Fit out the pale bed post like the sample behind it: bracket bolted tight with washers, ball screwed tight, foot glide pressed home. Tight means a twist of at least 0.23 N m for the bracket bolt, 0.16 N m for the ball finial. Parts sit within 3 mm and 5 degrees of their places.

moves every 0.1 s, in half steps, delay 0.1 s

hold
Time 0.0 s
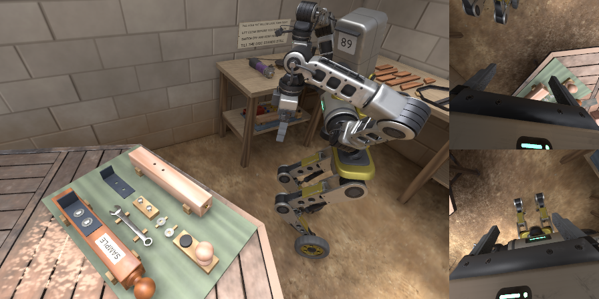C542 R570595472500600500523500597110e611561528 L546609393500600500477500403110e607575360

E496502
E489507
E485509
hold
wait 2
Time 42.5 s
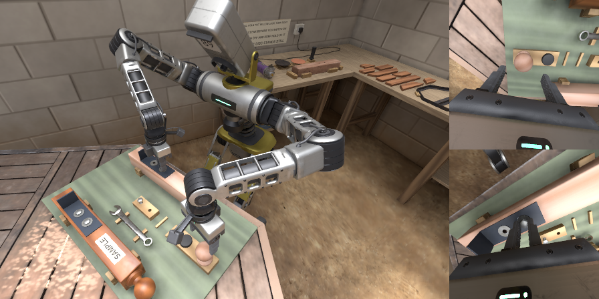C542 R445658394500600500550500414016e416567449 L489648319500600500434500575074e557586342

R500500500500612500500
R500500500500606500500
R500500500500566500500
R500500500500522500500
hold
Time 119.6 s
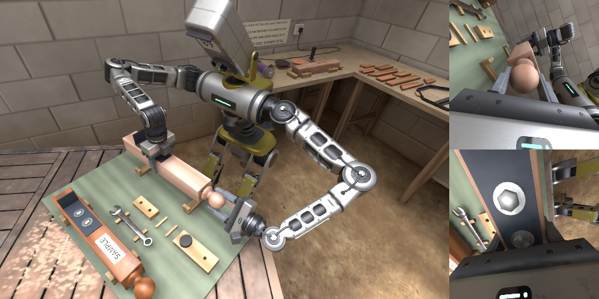C542 R446655393500600500563500578064e403590450 L494650355422500562541425551052e596622353

L500500503408498571500e501502502
L498500501411498571500
L498498501410500570500
L500498500415500566500
L498500501447500543500
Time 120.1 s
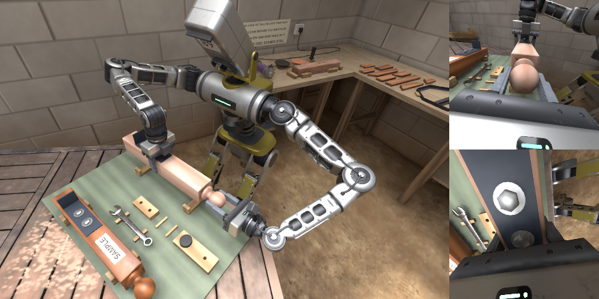C542 R446655393500600500563500578064e403590450 L494650355422500562561524576052e596624353

hold
hold
L501498502500498500500
hold
L500498500500500500500
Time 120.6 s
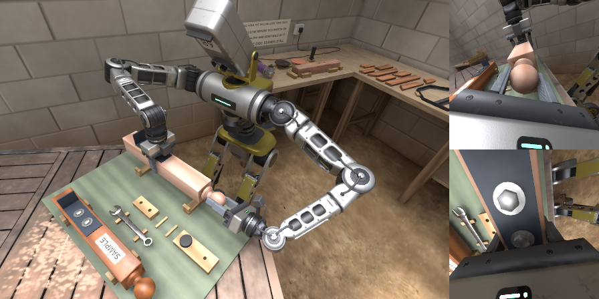C542 R446655393500600500562500578064e403590449 L494650356422500562553552567052e596625354

hold
hold
L500498503500500500512
hold
hold
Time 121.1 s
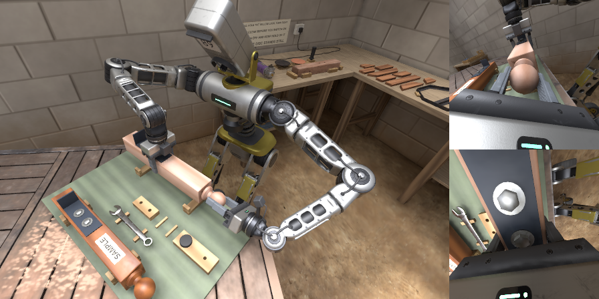C542 R446655393500600500563500578064e403590449 L494650355422500562553552567054e596625354

hold
L500500500506498495500
L500500500537500470500
L503500500572500442500
R500490500499500498500 L503500500587500433500e499486496
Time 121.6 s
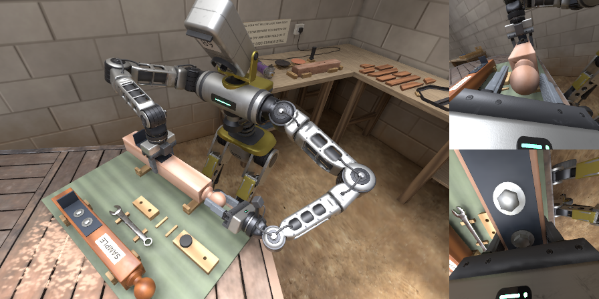C542 R447655393500600501562500578064e403590449 L493650356422500562558537573064e596625354

L501500502590500430500
L500498500589500429500
L500500500589500429500
L501500502589500429500
L501500502589500429500
